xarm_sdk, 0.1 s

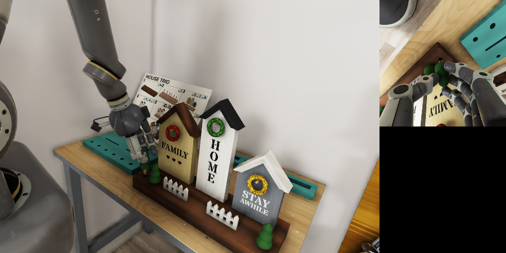R 471 194 121, 35 -12 -93, 63 77 13, 16, tips 0 -19 175, 30 11 177, 0 20 178, -30 9 176. Base. Camera 76 -340 492, 69 62 -38, 69 -72 8
arm.set_servo_cartesian([470.9, 193.6, 121.2, 172.0, 20.1, 137.9])
arm.set_gripper_position(89)
arm.move_thumb(0.0, -19.4, 174.8)
arm.move_index(30.3, 11.1, 176.8)
arm.move_middle(0.0, 20.0, 178.5)
arm.move_ring(-30.3, 9.0, 176.2)
base.move(0.0, 0.0, 0.0)

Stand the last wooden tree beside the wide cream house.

arm.set_servo_cartesian([470.0, 193.5, 116.1, 172.0, 20.1, 138.0])
arm.set_gripper_position(6)
arm.move_thumb(0.0, -13.9, 172.8)
arm.move_index(30.3, 11.0, 176.8)
arm.move_middle(0.0, 10.1, 175.5)
arm.move_ring(-30.3, 9.7, 176.1)
base.move(0.2, 0.0, 0.0)
